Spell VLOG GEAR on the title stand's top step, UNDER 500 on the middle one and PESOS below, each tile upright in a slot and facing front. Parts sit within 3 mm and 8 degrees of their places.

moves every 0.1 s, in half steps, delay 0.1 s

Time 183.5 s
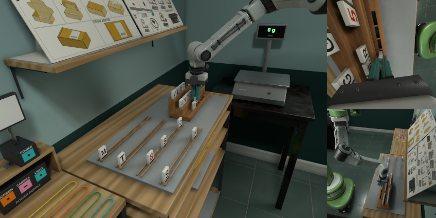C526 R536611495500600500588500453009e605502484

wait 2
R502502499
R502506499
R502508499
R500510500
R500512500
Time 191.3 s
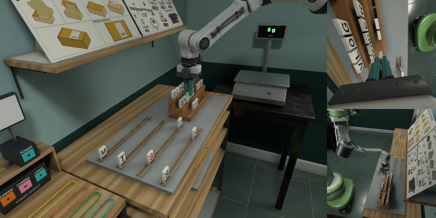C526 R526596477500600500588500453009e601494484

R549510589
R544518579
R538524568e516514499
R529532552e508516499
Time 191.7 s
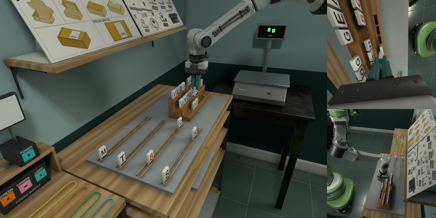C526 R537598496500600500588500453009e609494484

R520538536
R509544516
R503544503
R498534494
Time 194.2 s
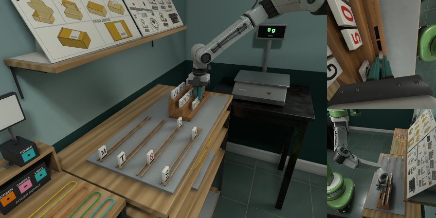C526 R540615503500600500588500453009e608507483

R502502499500500500504
hold
hold
hold
hold
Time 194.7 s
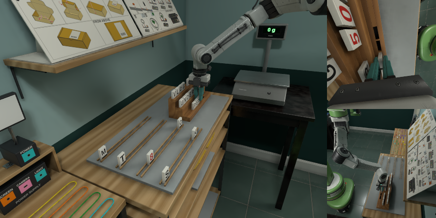C526 R541616503500600500588500453013e608507483

hold
R500498500
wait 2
R500496500
R500474500e501476502
R499452496e507460502
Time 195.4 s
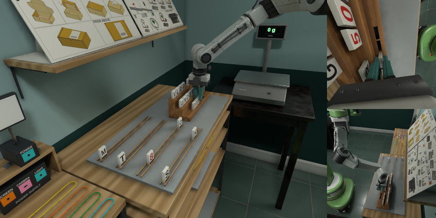C526 R541615503500600500588500453013e608507483

R491446480e507462502
R485456459e500468500
R474468439e488476502
R465480429500500500508
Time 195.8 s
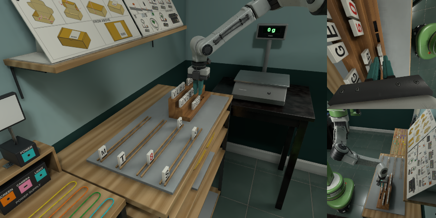C526 R538604497500600501588500453013e609499484

R458498415
R453502410
R449510405e450518501
R447518406
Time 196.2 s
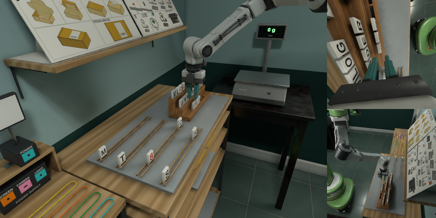C526 R529604479500600501588500453021e604499484

R446522410
R449522418
R454526428
R461524443
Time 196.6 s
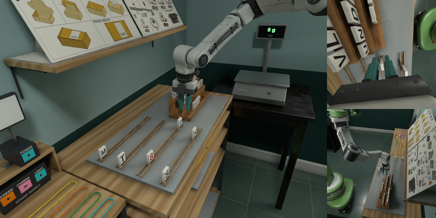C526 R518609461500600501588500453021e591506483

R472516463
R483510480
R493504492
hold
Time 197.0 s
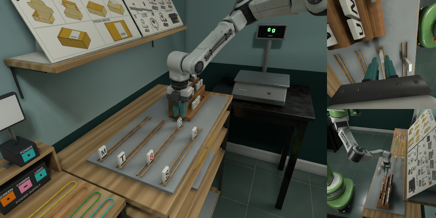C526 R513612454500600500588500453021e583512482

hold
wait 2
R500516500e495504497
R500530500
R500532500
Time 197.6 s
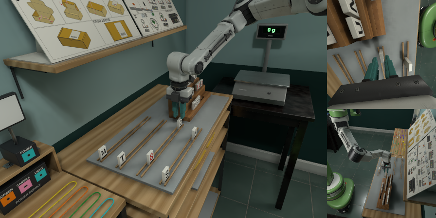C526 R513613454500600500588500453021e583512481

R502522499
R502510499
hold
hold
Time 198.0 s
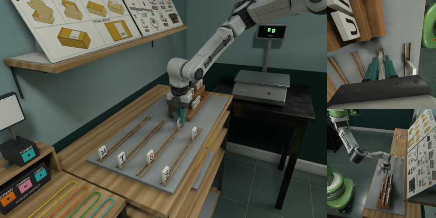C526 R513618454500600500588500453021e582516480

R500500500500500500479
hold
hold
hold
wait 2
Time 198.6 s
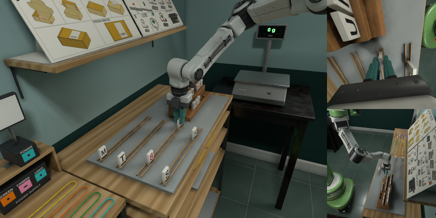C526 R513618454500600500588500453012e582516480

hold
hold
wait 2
R500480500
R501460504
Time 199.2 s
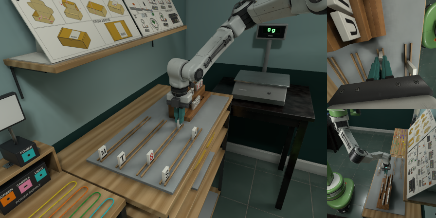C526 R513618454500600500588500453009e582516480

R513450521
R527454538
R538454559
R544458574e558450511
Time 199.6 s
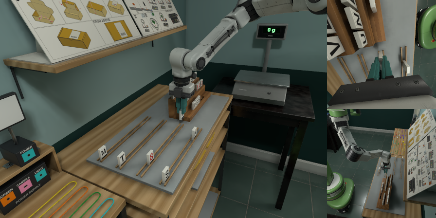C526 R516608459500600500588500453009e587509483

R550462585e561450508
R552466593e558454505
R553472596e558462503
R554478598
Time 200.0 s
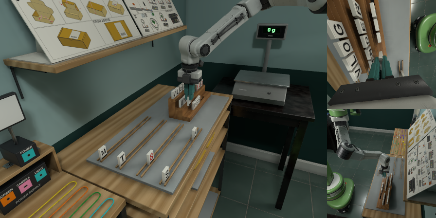C526 R527601478500600500588500453009e599499484

R554484598
R554492598e537484497
R550502591
R545510582
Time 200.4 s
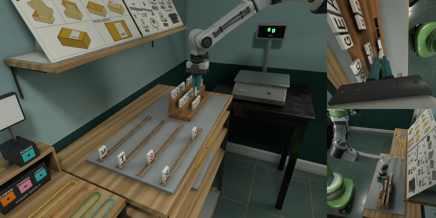C526 R538598498500600500588500453009e609494484

R535522564
R525532547
R514544525
R505548509e488534502
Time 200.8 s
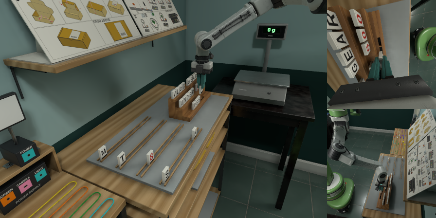C526 R545604511500600500588500453009e613498483

R497540497e485522500
R494526494
hold
hold
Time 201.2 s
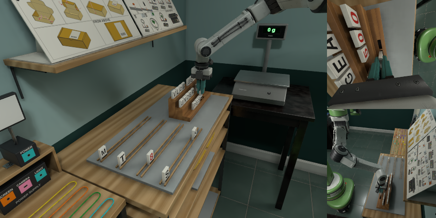C526 R545611511500600500588500453009e610503483

R500498500
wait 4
R502502499
R502506499
R502510499
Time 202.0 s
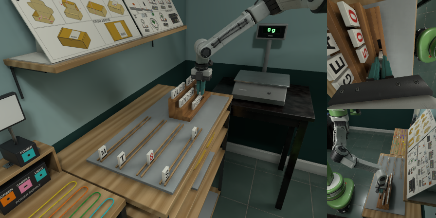C526 R545611510500600500588500453009e610504483

R500510500
R500512500
R500512500
R500512500
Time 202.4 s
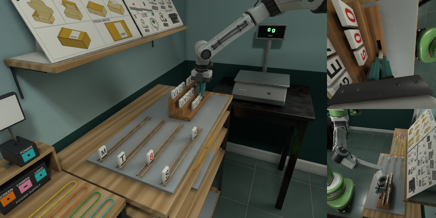C526 R545614510500600500588500453009e610505483

R500508500
R500504500
hold
hold
R500502500500500500510
R500502500500500500504
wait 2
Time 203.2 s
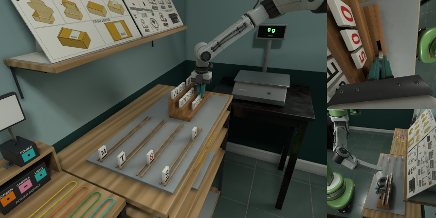C526 R545615510500600500588500453009e609507483

hold
hold
hold
hold
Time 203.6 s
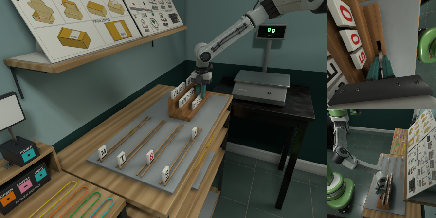C526 R545616511500600500588500453013e609507483

hold
R500474500
R499450496
R493442479
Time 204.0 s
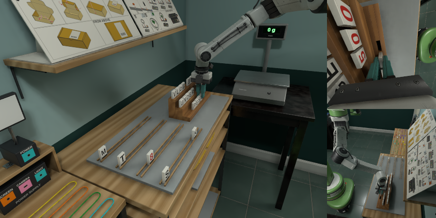C526 R545614510500600500588500453013e610506483

R487454458e505460503
R478462438
R475470420500500500508
R469476409
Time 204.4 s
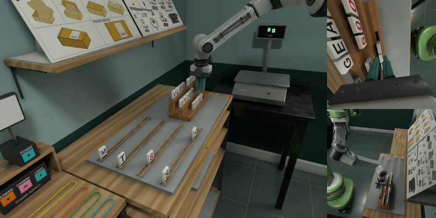C526 R542604503500600500588500453013e612498484

R465486402
R461490395e472498505
R462494392e462504506
R462500392e453514504
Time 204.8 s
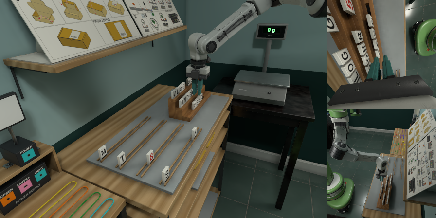C526 R535600482500600501588501453013e608496484

R463506390
R461504391
R462506392
R462510392
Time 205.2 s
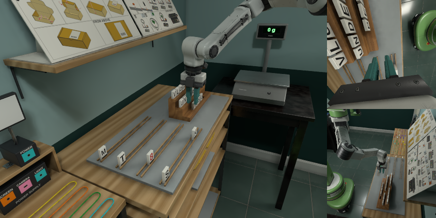C526 R527600460500600501588501453021e598501484

R462512392e425538488
R460512393
R460514393
R462516392
